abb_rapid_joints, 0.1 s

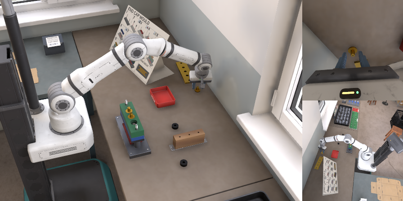R joints 1 54 65 23 59 92, 766 68 770, 8 34 -94, -97 24 1, 38. Torso joints 353. Base. Camera 69 -1370 2015, 22 73 -65, 96 -29 0
MoveAbsJ [0.6,54.2,64.8,23.1,58.7,91.8], vmax, fine, tool0;
g_MoveTo 37.6;
Set_torso [353.2];
Set_base [0.0,0.0,0.0];

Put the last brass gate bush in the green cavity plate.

MoveAbsJ [0.7,54.7,65.0,23.3,58.0,91.4], vmax, fine, tool0;
